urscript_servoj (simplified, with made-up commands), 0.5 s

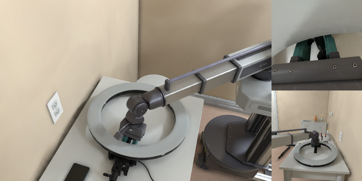R joints -45 158 158 12 -73 140, 566 572 789, 6 35 -93, 99 -12 2, 31. Torso joints 490. Camera 379 1099 1680, 21 -67 -72, -95 -30 1
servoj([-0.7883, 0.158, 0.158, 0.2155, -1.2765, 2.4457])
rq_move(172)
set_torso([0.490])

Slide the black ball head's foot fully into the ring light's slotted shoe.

servoj([-0.7904, 0.160, 0.160, 0.2030, -1.2895, 2.4591])
rq_move(255)
set_torso([0.483])
